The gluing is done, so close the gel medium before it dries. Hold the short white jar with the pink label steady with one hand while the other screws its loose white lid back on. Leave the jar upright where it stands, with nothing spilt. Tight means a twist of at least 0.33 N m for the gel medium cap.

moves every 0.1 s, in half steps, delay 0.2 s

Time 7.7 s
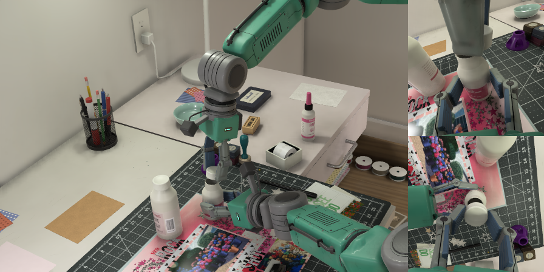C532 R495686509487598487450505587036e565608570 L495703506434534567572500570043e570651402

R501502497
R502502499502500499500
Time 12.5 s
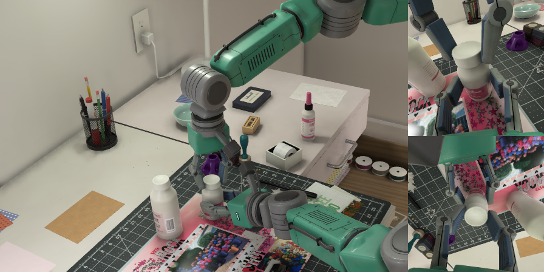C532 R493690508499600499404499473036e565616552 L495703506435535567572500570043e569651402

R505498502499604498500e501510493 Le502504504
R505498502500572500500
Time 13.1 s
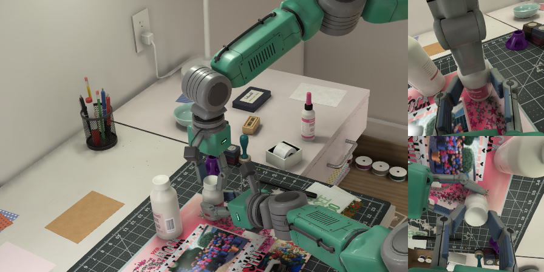C532 R494690508499600499422500562036e565614552 L495703506435534568572500569043e570651402

R507500501499520498500e502504484
R510500498499518498500e507486466 Le502504504
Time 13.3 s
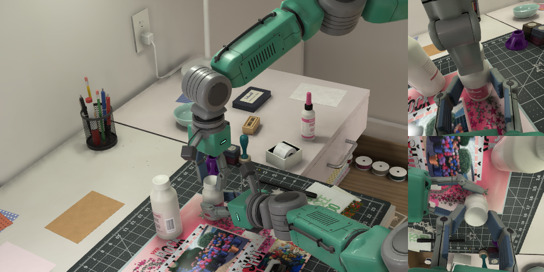C532 R494690508499600499426500568036e565614552 L495703506435534568572500569043e570651402

R507500501499520498500e513474455
R505498502500522500500e509482450
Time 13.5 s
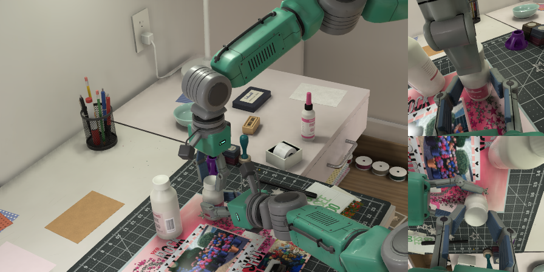C532 R494690508499600499431500572036e565613551 L495703506435534568572500569043e570651402

R505498502500522500500e509492457
R505498502500522500500e507500457
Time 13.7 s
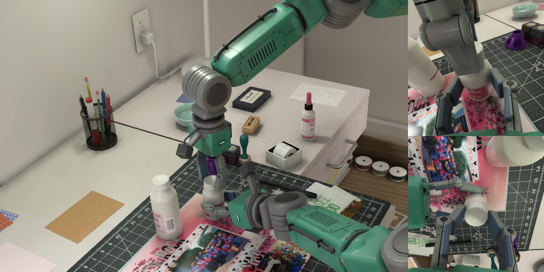C532 R494690508499600499436500577036e566609547 L495703506436534568573500569043e570651402

R507500501500526500500e511502451
R507500501500532500500e515508441
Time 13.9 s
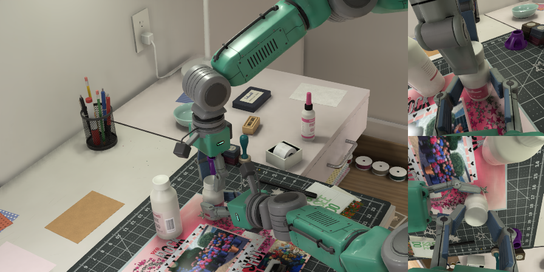C532 R494690508499600499441500581036e567606543 L495703506436534568573500568043e569651402

R505498502500528500500e512516453
hold
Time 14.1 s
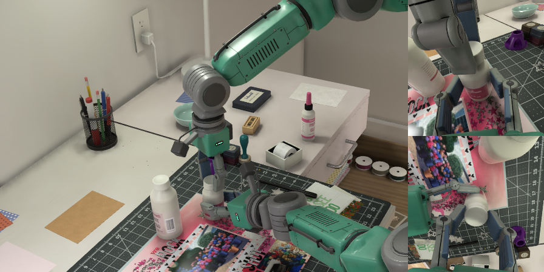C532 R494690508499600498448501585036e569604539 L495703506436534569573500568043e570651402

hold
hold
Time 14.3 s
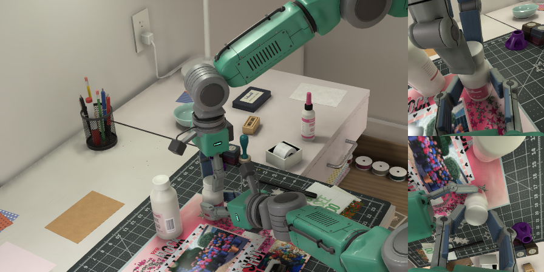C532 R494690508499600498457501590036e570604533 L495703506436534568573500569043e570651402

hold
R505498502501504502520 L503496501500496500523
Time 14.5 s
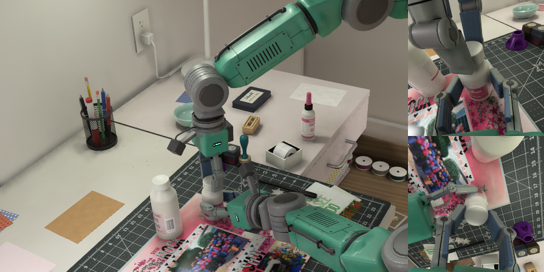C532 R494690507499600498458501591036e571604533 L494703506436534569573500569043e570651402

hold
hold
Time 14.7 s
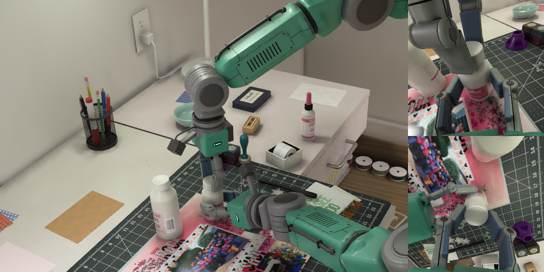C532 R494690508499600498457501591036e571604533 L495703506436534569573500569043e570651402

R503498503500504500500
hold
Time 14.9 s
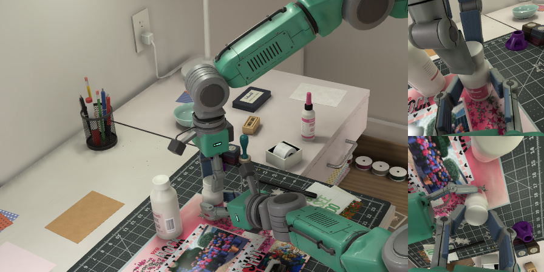C532 R494690507499600499458501591036e571604532 L495703506436534569573500569043e570651401

hold
R506488504 L507494497
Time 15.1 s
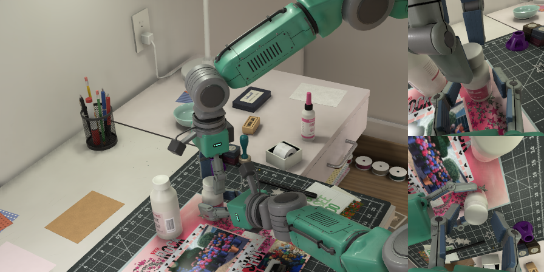C532 R494690507499600499459501591056e571604532 L494702506435534568572499569065e570651402

R505474502 L517490488
R505450502 L533478470
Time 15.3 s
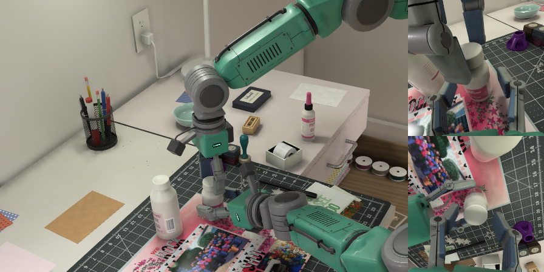C532 R494690507499600499459501591056e571605532 L494702506435534568572500570066e570651402

R505420502 L552464449
R506400504 L562450438
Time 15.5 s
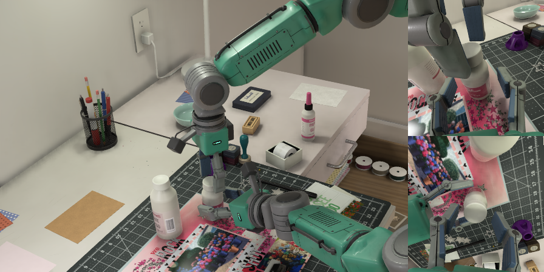C532 R494688508499600499459501591056e571602532 L496702505434534567572500570066e570651400

R508394503 L564444437
R506412504 L554450448
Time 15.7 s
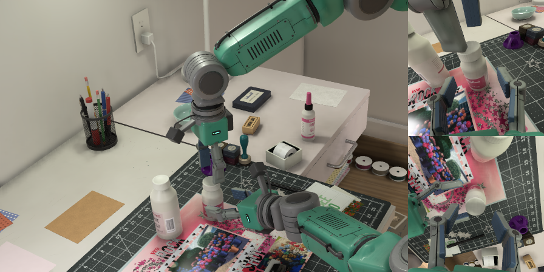C532 R494680508499600499459501591056e572597532 L501699500434534567571500570066e571648392

R503440503 L537464466
R502468505 L521478484
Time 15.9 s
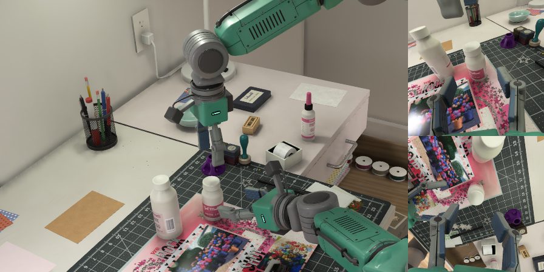C532 R494669508498600499459500591056e574590532 L508693493434534567571500570066e573643383

R502484505
hold
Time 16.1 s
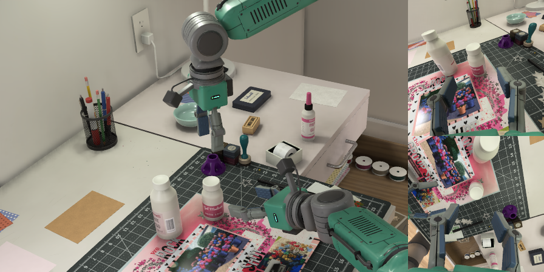C532 R494663508498600499459500591056e575587532 L512689488434534567571500570066e575640378

hold
hold
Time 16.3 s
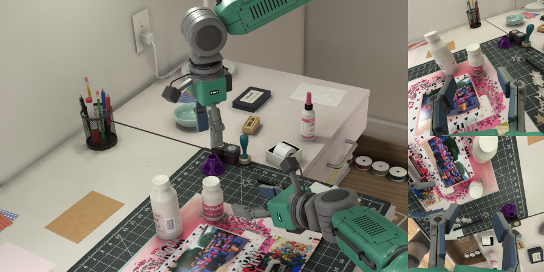C532 R494661508499600499459501591056e575586533 L513688487434534567571500570066e575639377

hold
hold
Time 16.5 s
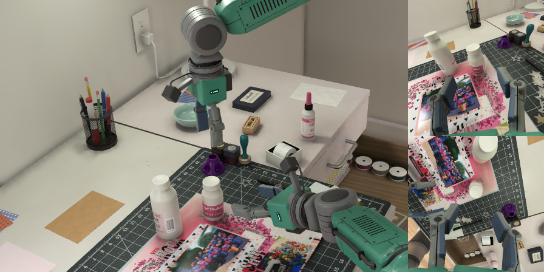C532 R494661508499600499459501591056e575586533 L513688488434534567572500570066e575639377

hold
hold
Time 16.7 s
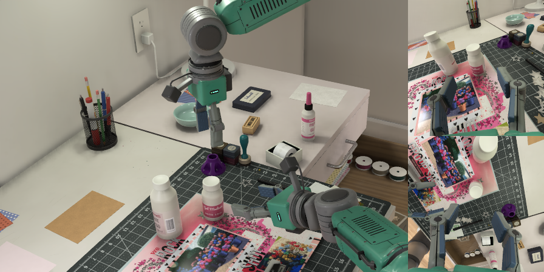C532 R494661508499600499459501591056e575586533 L513688488434534567572500570066e575639377

hold
hold
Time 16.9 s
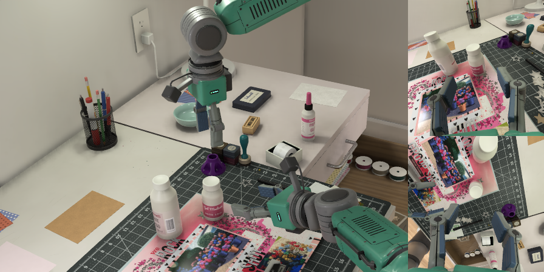C532 R494661508499600499459501591056e575586533 L513688488434534567572500570066e575639377

hold
hold
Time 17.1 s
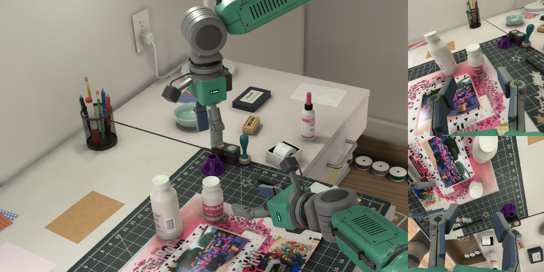C532 R494661508499600499459501591056e575586533 L513688488434534567572500570066e575639377

hold
hold
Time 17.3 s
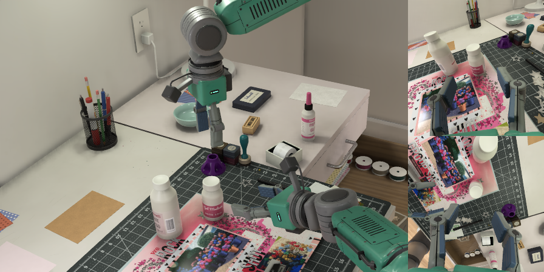C532 R494661508499600499459501591056e575586533 L513688488434534567572500570066e575639377

hold
hold
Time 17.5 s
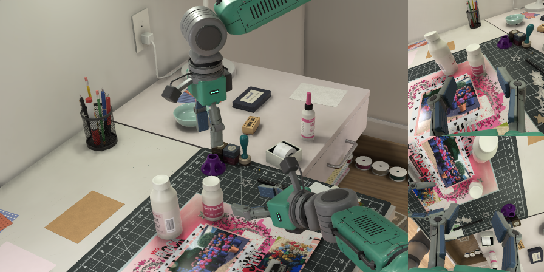C532 R494661508499600499459501591056e575586533 L513688488434534567572500570066e575639377

hold
hold
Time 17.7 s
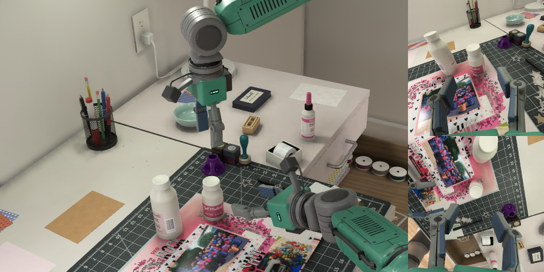C532 R494661508499600499459501591056e575586533 L513688488434534567572500570066e575639377

hold
hold
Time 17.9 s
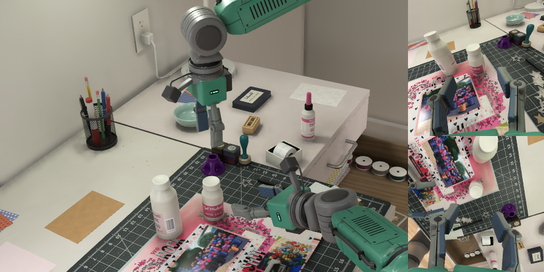C532 R494661508499600499459501591056e575586533 L513688488434534567572500570066e575639377

done
